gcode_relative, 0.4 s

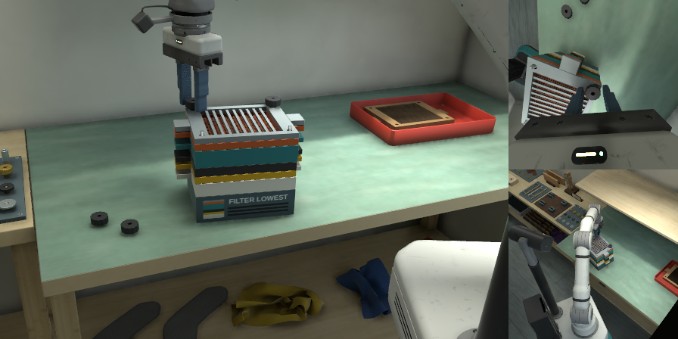R 382 535 973, 0 0 -100, 75 66 -1, 35. Camera -539 426 1302, 90 0 -45, 1 -100 3

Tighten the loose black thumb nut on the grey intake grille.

G91 G1 X-0.1 Y0.1 Z-0.4 A0.4 B-0.1 C47.9 S35.3
